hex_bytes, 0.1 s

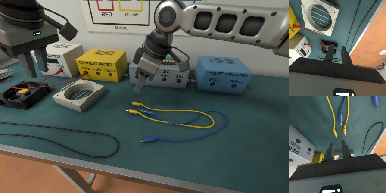R -18 228 331, -36 93 8, -22 0 -98, 24. L -282 150 296, -36 93 9, -25 0 -97, 24. Base. Head 6 39. Camera 318, 0 63 78, 100 0 0

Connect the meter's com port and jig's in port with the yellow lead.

7E37E880C800800800C8F800800800800800800C92800800800800800
